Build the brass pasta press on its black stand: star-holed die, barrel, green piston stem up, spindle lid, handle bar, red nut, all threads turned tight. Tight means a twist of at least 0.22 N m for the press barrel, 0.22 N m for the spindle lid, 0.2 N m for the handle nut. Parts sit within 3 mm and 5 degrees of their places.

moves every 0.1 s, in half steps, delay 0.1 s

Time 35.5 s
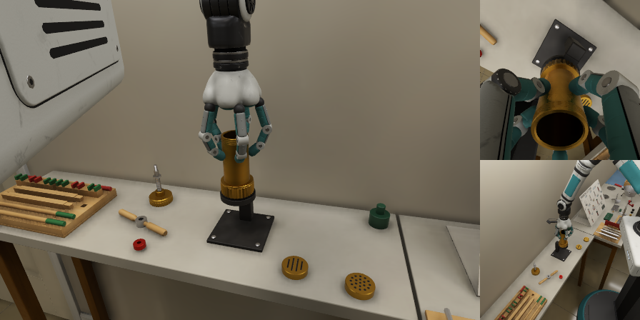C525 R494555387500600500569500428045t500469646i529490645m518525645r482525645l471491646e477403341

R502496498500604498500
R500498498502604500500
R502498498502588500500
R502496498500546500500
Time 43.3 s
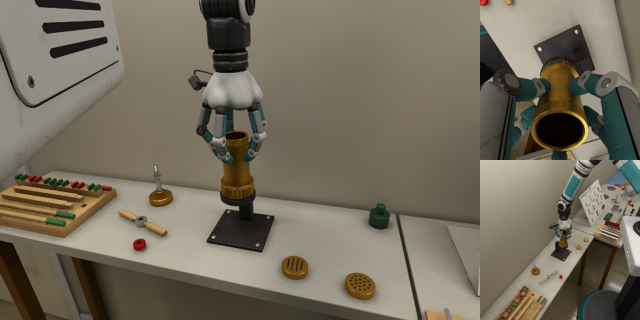C525 R493555387500600500598500479045t500470646i528491646m518525646r481525646l471490646e477403341

R502496498500604498500
R502496498500604498500
R502496498500604500500
R502496498500604500500
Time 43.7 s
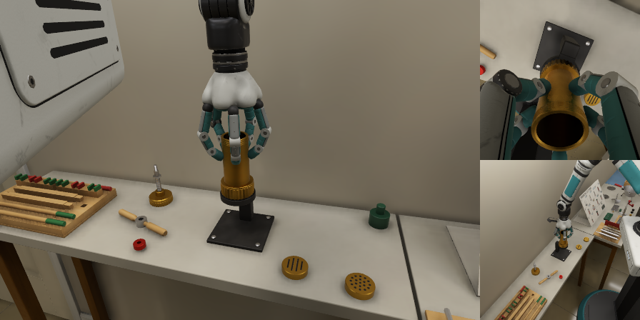C525 R494555387500600500562500421045t500470646i528491646m518525646r481525646l471490646e477403341

R502498498500604500500
R500498498502586500500
R500496498500546500500
hold
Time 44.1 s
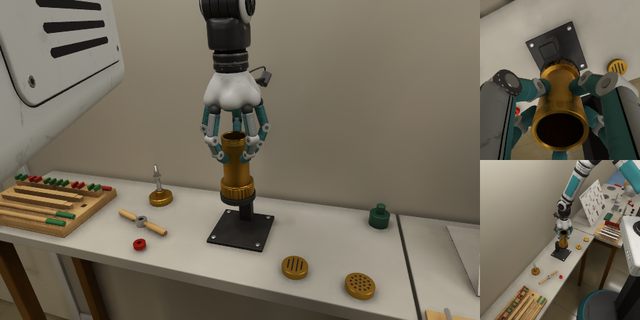C525 R494555387500600500488500401045t500470646i528491646m518525646r481525646l471490646e477403341

Ri484505493m490486493r511486492l518506492
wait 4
R500494498
hold
hold
Rt500507497i490503496m494491496r507491496l511504496
R500494498502498500500t500501499i498501499m499498499r501498499l502501499
R500496498502492500500t500499500i501500500m500501500r500501500l499500500
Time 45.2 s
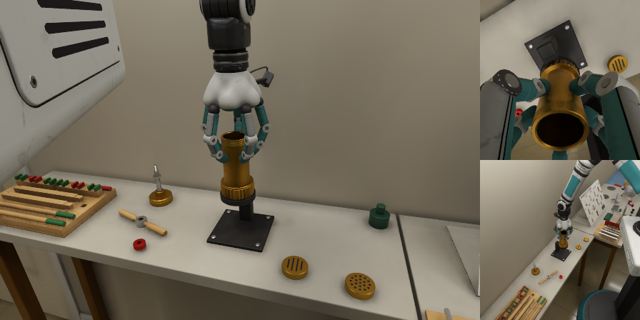C525 R494555387500600500486499401046t500470646i529491646m518525646r481525646l471490646e477403341

R500496498500480500500
R500496498500452500500t500499500m501500500r500501500
R500498498500424500500i500499500m501500500l499500500
R500498498500410500500t500496500i503498500m503502500r498503500l496499500
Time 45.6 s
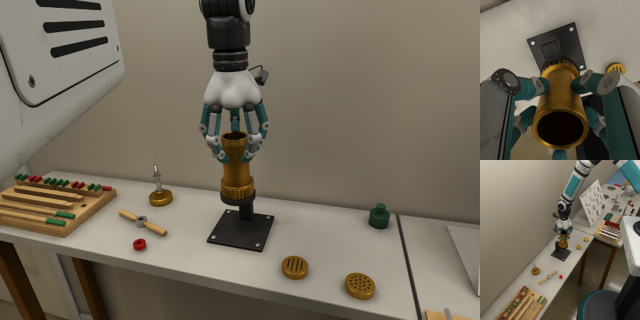C525 R494555387500600500506500400049t500468646i531491646m518527647r480527647l469490646e477403341

R500498498500404500500t500494500i506497500m504504500r496505500l493498500
R502498498500402500500i506498500r497504500l495498500
R502500498500404500500t500497500
R500500498500404500500r500501500
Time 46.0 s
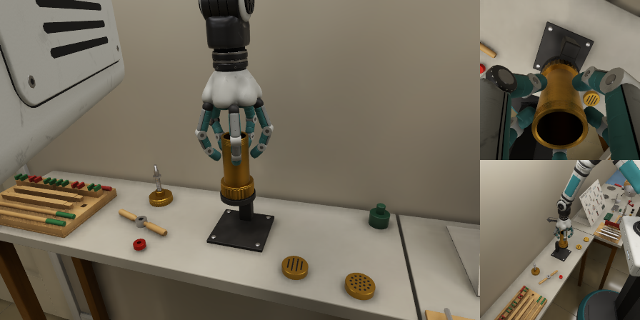C525 R494555388500600500570500429059t500463646i535488646m522530647r477531647l464488647e477403341

R500498498500404500500
R499498496500404500500t500499500
R501498496500402500500
R502498498500402500500
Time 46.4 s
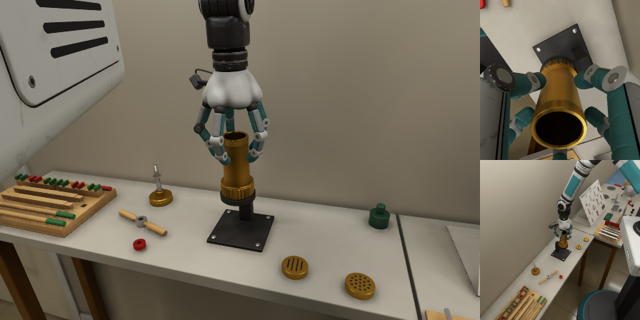C525 R494555387500600500600500495061t500462646i537488647m523531647r477532647l463488647e477403341

R500498498500410500500
R500498498500446500500
R500498498500482500500
hold
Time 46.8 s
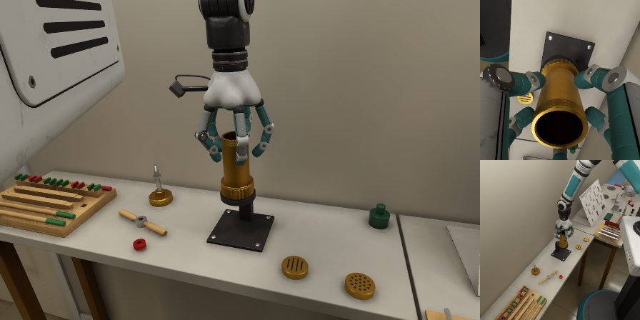C525 R494555387500600500586500551062t500461646i537488647m523531647r477532647l463488647e477403341

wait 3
R502500498
hold
R500500498
hold
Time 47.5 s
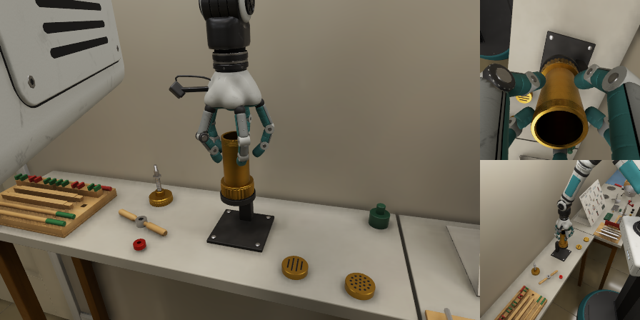C525 R494555387500600500584500554062t500461646i537488647m523531647r477532647l463488647e477403341

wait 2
Rt500503500i497501500m498497500r502497500l503501500
Rt500506500i494502500m496494500r504494500l507502500
Rt500509500i491503500m494492500r506492500l509503500
Ri495502500m497496500r503495500l505502500
Ri495502500m497496500r503495500l505502500
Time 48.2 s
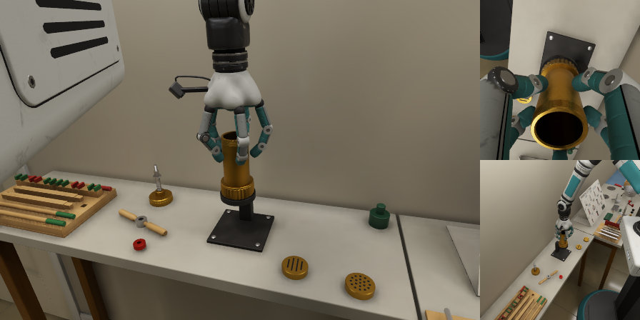C525 R494555387500600500584500554050t500467646i532490647m520526647r481527647l468490647e477403341

Rt500502499i496501498m497496498r503496498l505502498
Rt500507497i489503496m492490495r507490495l511504495
Rt500512494i483505492m489485491r511485491l518506491
R500498498500522500500t500513495i482506492m488484491r512484491l519506491
R500498498500564500500t500512495
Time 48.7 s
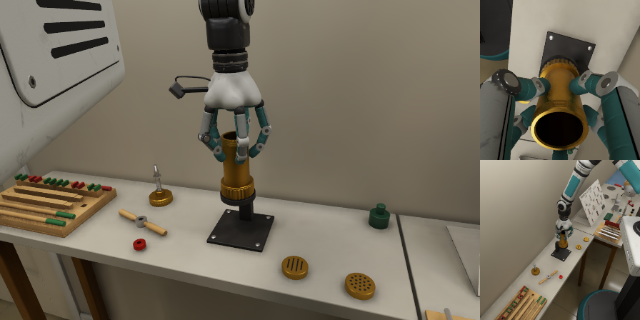C525 R494555387500600500586500552045t500469646i529490646m518524646r483525646l471490646e477403341

R500498498500592500500i483506492m488486492r510484492l518506492
R500498498500600500500
R500498498500600500500
R500498498500600500500
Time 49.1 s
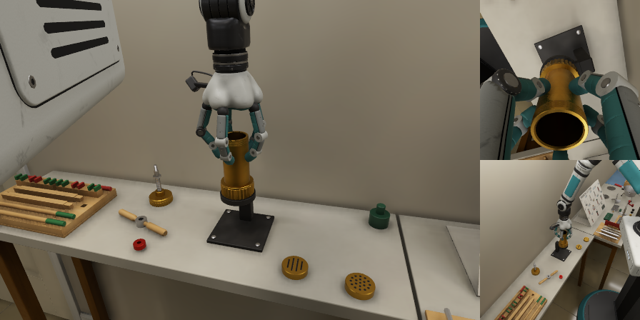C525 R494555387500600500600500496045t500469646i529490646m518524646r483525646l471490646e477403341

R500498498502602500500
R500498498502602500500
R500498500500592500500
R500498500500578500500i485509492m485488491r507482491l519502492
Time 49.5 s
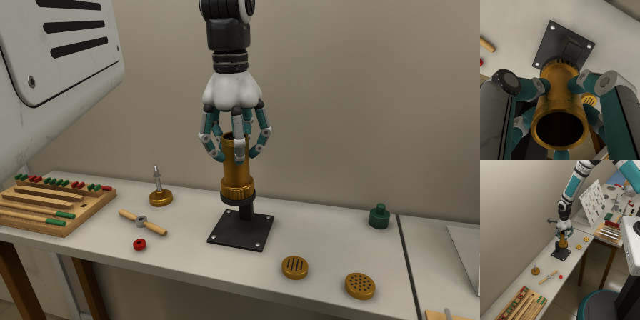C525 R494556387500600500569500428045t500469646i528488646m520523646r484526646l470493646e477403341

R500496500500562500500i485511492r506481491l519499492
R500496498500550500500i487514493m481491492r504479491l520495492
R500496498500534500500i489518493m479493492r501477491l521492492
Ri490520493m479493492r500477492l522490492
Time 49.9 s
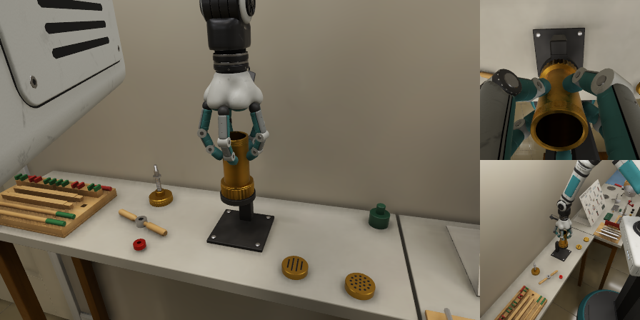C525 R494556387500600500525500403044t500469646i526485646m521520646r487527646l469497646e477403341

Rt500512495l523489492
R500498500502506500500
Ri488515493m480494493r499477492
hold
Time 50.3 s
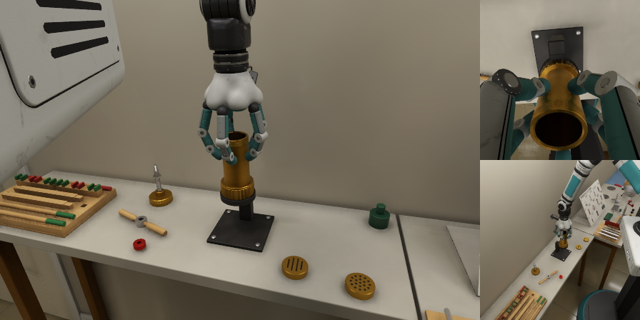C525 R494556387500600500523500403044t500469646i528489646m520521646r487527646l469496646e477403341

Rt500506497i493506497m492495497r502489496l512497496
R498496500500504500500t500501500i500499500m501499500r501500500l500501500
Rt500499500r500501500l499500500
Ri500500499m500500499
Rt500499500i500500499m500500499r499499500l500498500
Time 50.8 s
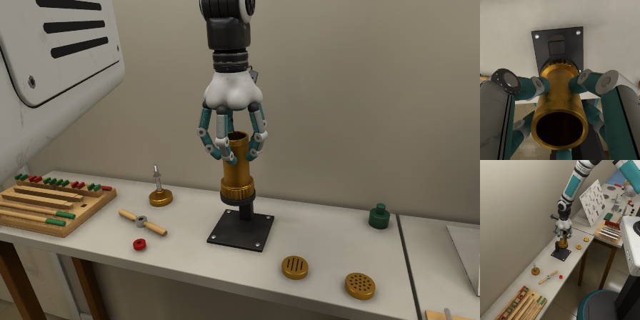C525 R494555387500600500522500402048t500468646i529489646m521523647r487529647l467497647e477403341

R500496498500500500500t500499500i501500500r499500500l499498500
R500492498t500495500i505499500m502504500r496503500l495497500
R500486498500502500500t500493500i508499500m503508500r491505499l493494499
R500478498i507499500m502509500r491503499l496494500
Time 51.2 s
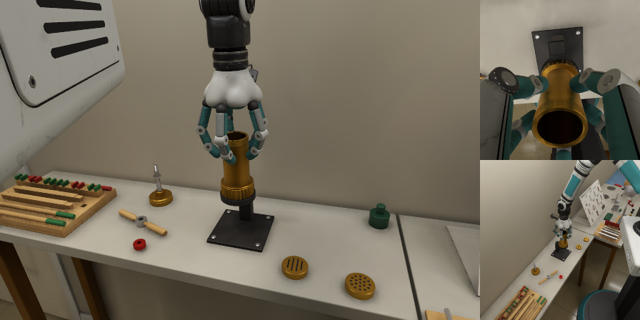C525 R494554388500600500522500402054t500465646i532488646m523525646r484531647l464495647e477403341

R502468498m501506500r494501500l498495500
R501464496l500497500
R500464498l500498500
R504468499500498500500
